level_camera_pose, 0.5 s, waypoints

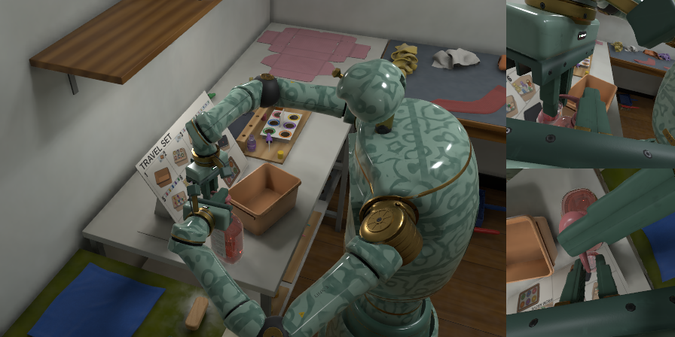R -128 912 1013, 1 100 -1, -64 0 -77, 16. L -90 874 978, 33 17 93, 94 0 -33, 0. Base. Camera 1898, -1 63 78, 100 2 0
R468728503501600499436500423016 L477718495533517593594500467000 B500500500

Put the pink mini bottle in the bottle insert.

R468728503501600499436500423000 L477716495533518593594500467000
